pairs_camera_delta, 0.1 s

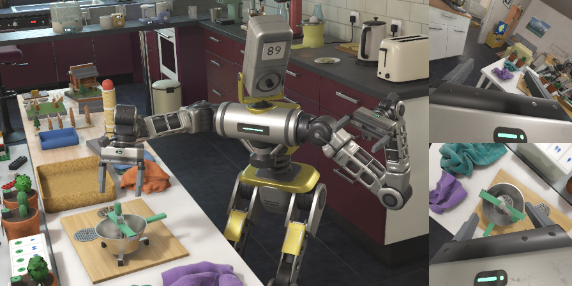R -263 132 1594, -7 100 -1, -96 -6 28, 100. L 380 -14 1541, -66 41 -63, -75 -44 50, 110. Base. Camera 878, -5 -93 -36

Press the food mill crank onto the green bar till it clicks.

R: position x=+10 y=-29 z=+16 rotation rx=-2.4 ry=-0.3 rz=+1.1 grip=+10 | L: position x=+0 y=+0 z=+0 | base forward=+0 left=+0 turn_left=+0.0
